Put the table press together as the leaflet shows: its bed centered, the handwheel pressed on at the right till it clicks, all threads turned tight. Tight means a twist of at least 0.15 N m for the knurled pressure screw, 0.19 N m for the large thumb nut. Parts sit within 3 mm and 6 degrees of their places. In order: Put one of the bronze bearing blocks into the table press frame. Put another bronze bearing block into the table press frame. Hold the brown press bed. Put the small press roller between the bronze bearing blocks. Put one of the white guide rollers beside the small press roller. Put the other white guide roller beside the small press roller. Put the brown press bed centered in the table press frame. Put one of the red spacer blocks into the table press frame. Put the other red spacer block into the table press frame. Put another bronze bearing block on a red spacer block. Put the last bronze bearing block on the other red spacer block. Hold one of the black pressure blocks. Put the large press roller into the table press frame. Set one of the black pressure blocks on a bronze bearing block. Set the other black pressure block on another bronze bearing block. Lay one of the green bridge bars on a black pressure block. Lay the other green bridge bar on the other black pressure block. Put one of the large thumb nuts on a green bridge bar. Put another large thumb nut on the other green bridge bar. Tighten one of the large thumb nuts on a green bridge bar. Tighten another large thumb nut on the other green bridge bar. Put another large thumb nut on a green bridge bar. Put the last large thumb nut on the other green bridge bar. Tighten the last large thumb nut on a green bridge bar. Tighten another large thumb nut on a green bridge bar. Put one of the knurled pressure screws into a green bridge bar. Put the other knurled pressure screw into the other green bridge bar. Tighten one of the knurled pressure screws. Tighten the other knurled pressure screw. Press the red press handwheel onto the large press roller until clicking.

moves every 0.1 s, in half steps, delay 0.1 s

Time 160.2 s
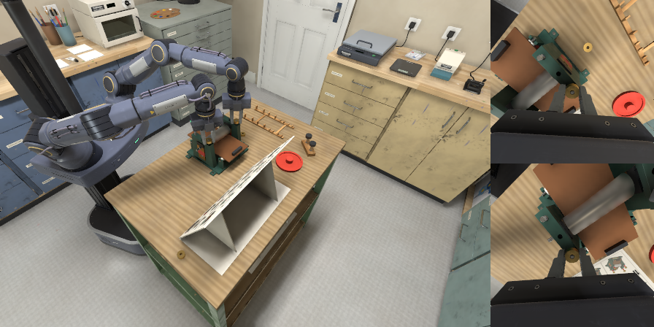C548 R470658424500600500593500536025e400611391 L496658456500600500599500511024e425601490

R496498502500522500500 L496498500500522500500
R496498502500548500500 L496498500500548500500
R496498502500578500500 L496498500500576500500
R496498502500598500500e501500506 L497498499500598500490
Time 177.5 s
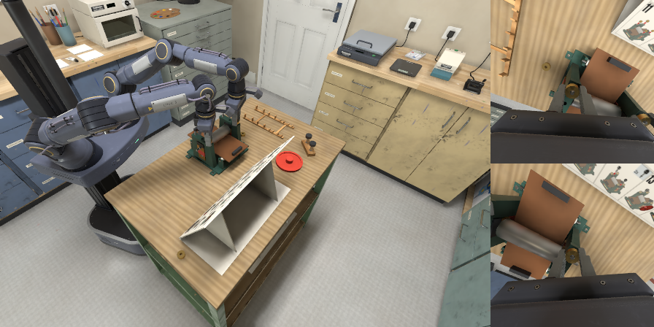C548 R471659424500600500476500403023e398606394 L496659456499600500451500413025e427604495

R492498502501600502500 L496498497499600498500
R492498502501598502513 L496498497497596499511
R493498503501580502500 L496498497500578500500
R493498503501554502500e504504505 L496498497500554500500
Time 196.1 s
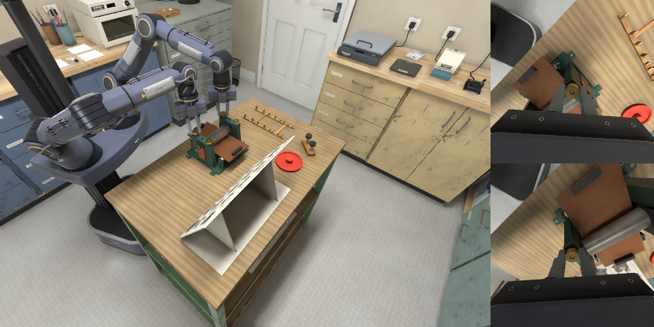C548 R455658436507598481593500536023e396603392 L481658468500600500599500511025e412584504

hold
hold
R497500499500500500513
hold
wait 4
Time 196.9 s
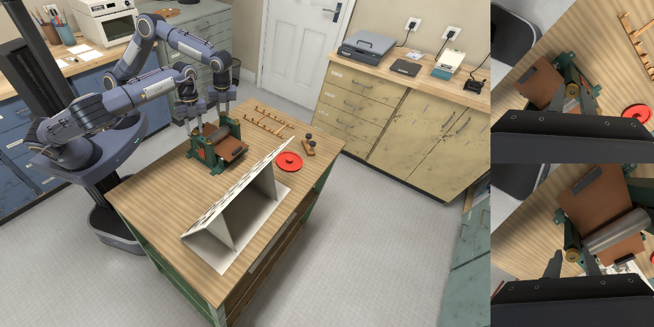C548 R455658436507598481593500536036e396603392 L481658468500600500599500511025e412584503

R497498499503500501500
R497498499510500502500
R499500498516500506500
R499500498521500508500
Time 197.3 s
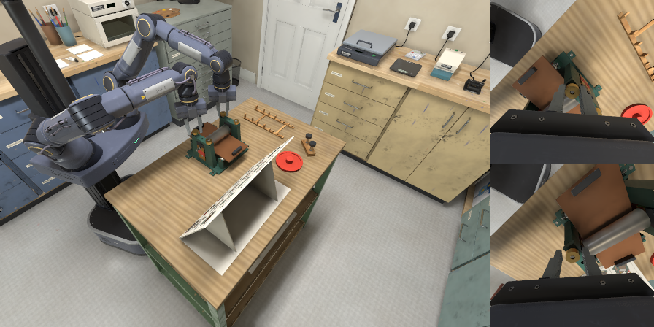C548 R455658436505599487593500536036e396604390 L481658468500600500599500511025e412584503

R498500501521500508500
R497498499519500507500
R497498499511500504500
hold
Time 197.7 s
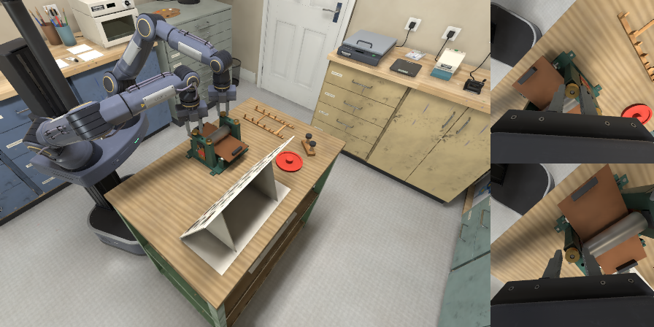C548 R455658436500600500593500536036e396606386 L481658468500600500599500511025e412584504

R498498501
R498498501500500500480
hold
hold
hold
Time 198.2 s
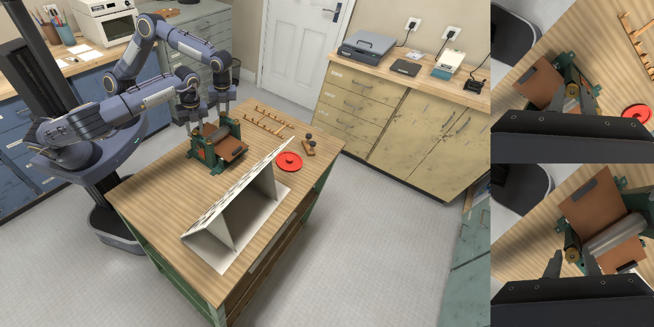C548 R455658436500600500593500536024e396607386 L481658468500600500599500511025e412584504

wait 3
R497498499500500500490
hold
hold
R497498499500522500500 L497500499500522500500
R497498499500546500500 L497500499500546500500
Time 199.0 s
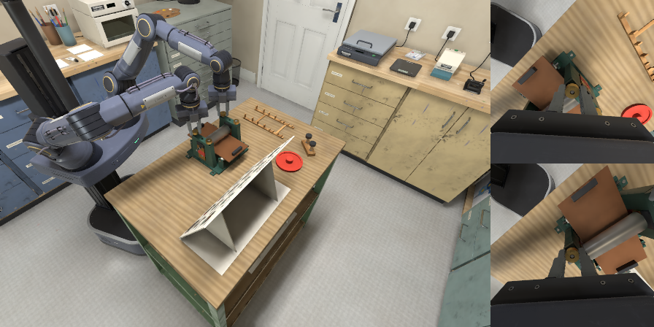C548 R455658436500600500596500530023e396606386 L481658468500600500600500504025e412584504

R497498499500572500500e499496503 L497500499500572500500
R497498499500594500500 L497500499500596500500
R497498499500604500500 L497500499500604500500
R497500499500604500500 L497500499500604500500
